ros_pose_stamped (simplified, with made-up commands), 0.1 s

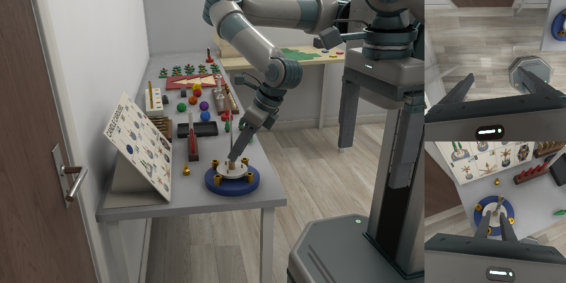R 527 48 95, 37 -29 -88, -63 -78 -1, 27. L 414 442 260, 0 0 -100, 0 -100 0, 128. Base. Camera 766 892 541, -18 -89 -42, -97 22 -4
right_pose: {position: {x: 0.5266, y: 0.0478, z: 0.0953}, orientation: {x: 0.915, y: -0.322, z: 0.229, w: 0.076}}
right_gripper: {position: 0.0267}
left_pose: {position: {x: 0.4141, y: 0.4415, z: 0.2600}, orientation: {x: 1.000, y: 0.000, z: -0.001, w: 0.001}}
left_gripper: {position: 0.1280}
base: {forward: 0.0000, left: 0.0000, turn_left: 0.000}

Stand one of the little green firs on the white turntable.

right_pose: {position: {x: 0.5103, y: 0.0476, z: 0.1187}, orientation: {x: 0.928, y: -0.289, z: 0.215, w: 0.097}}
left_pose: {position: {x: 0.4141, y: 0.4415, z: 0.2599}, orientation: {x: 1.000, y: 0.000, z: -0.001, w: 0.000}}
base: {forward: 0.0002, left: 0.0001, turn_left: 0.000}
